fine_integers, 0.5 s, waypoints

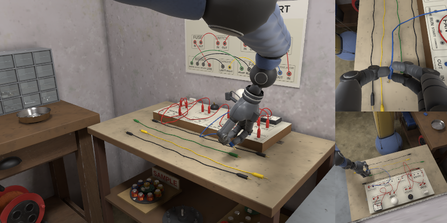R 750 -508 69, 0 40 -92, 97 -22 -9, 2, tips 0 -14 159, 15 10 160, -15 12 161. Base. Camera -94 -909 496, 75 58 -32, 60 -80 -4
75008,-50789,6911,-22000,-17267,-3598,230,0,-1389,15884,1517,1021,16003,-1517,1161,16058,0,0,0

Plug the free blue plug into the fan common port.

78134,-47381,7789,-19695,-12358,-9026,0,0,-76,15086,1517,14,15402,-1517,-39,15458,-1,-6,-4
